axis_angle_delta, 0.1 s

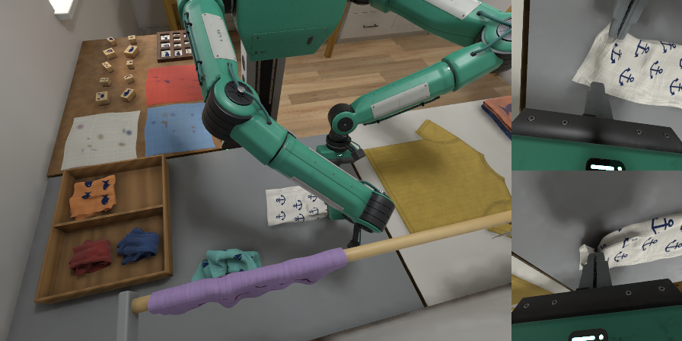R 613 36 50, -41 7 -91, -18 -98 1, 2. L 519 63 50, 42 -5 -91, -10 -99 1, 0. Base. Camera 826 -283 719, -50 15 -85, 24 97 3

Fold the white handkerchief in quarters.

right position: -0.2 0.0 -0.5; gripper: 0.2
left position: 0.1 0.1 -0.1; rotation: -0.03 0.06 -1.00 1.0; gripper: 1.5
